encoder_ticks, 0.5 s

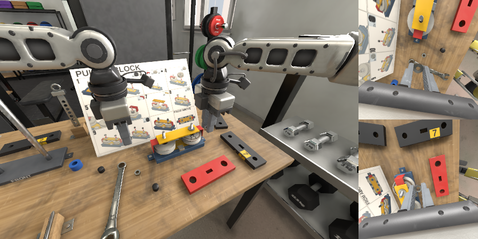R joints 110 28 -100 94 -73 89 -50, 449 -91 123, 0 0 -100, -91 -42 0, 16. L joints 120 41 -105 113 112 -86 3, 385 140 139, 1 -1 -100, -91 -42 -1, 24. Torso joints 229. Base. Head 0 36. Camera 128 -1 379, 81 0 -58, -1 -100 0
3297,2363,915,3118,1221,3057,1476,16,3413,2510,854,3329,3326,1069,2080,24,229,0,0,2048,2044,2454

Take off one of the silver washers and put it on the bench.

3325,2260,947,3258,1258,3012,1713,0,3406,2756,789,3530,3228,1071,2044,0,229,0,0,2048,2045,2453
